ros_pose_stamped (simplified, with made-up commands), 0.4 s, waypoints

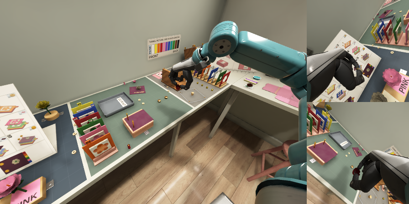R 499 -326 203, 0 -1 -100, 98 22 0, 10, tips 17 28 106, 18 63 108, 6 44 71. L 503 324 182, 0 0 -100, -97 24 0, 1, tips 18 -34 106, 19 -56 108, 6 -44 65. Base. Head -28 40. Camera 192 -39 460, 68 -36 -64, -47 -88 0
right_pose: {position: {x: 0.4991, y: -0.3257, z: 0.2027}, orientation: {x: 0.625, y: 0.781, z: -0.002, w: 0.002}}
right_gripper: {position: 0.0098}
right_thumb: {thumb_x: 0.0174, thumb_y: 0.0283, thumb_z: 0.1062}
right_index: {index_x: 0.0177, index_y: 0.0627, index_z: 0.1078}
right_middle: {middle_x: 0.0061, middle_y: 0.0436, middle_z: 0.0706}
left_pose: {position: {x: 0.5033, y: 0.3236, z: 0.1819}, orientation: {x: 0.618, y: -0.786, z: 0.001, w: 0.001}}
left_gripper: {position: 0.0010}
left_thumb: {thumb_x: 0.0178, thumb_y: -0.0344, thumb_z: 0.1059}
left_index: {index_x: 0.0189, index_y: -0.0564, index_z: 0.1077}
left_middle: {middle_x: 0.0064, middle_y: -0.0444, middle_z: 0.0646}
base: {forward: 0.0000, left: 0.0000, turn_left: 0.000}
head: {pan: -0.489, tilt: 0.698}

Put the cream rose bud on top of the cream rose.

right_pose: {position: {x: 0.4990, y: -0.3262, z: 0.2025}, orientation: {x: 0.625, y: 0.781, z: -0.002, w: 0.003}}
right_gripper: {position: 0.0087}
right_thumb: {thumb_x: 0.0173, thumb_y: 0.0289, thumb_z: 0.1057}
right_index: {index_x: 0.0176, index_y: 0.0611, index_z: 0.1070}
right_middle: {middle_x: 0.0060, middle_y: 0.0436, middle_z: 0.0711}
left_pose: {position: {x: 0.5031, y: 0.3232, z: 0.1821}, orientation: {x: 0.618, y: -0.786, z: 0.000, w: 0.001}}
left_gripper: {position: 0.0001}
left_thumb: {thumb_x: 0.0180, thumb_y: -0.0373, thumb_z: 0.1048}
left_index: {index_x: 0.0193, index_y: -0.0537, index_z: 0.1062}
left_middle: {middle_x: 0.0064, middle_y: -0.0444, middle_z: 0.0645}
base: {forward: -0.0354, left: 0.1093, turn_left: 0.077}
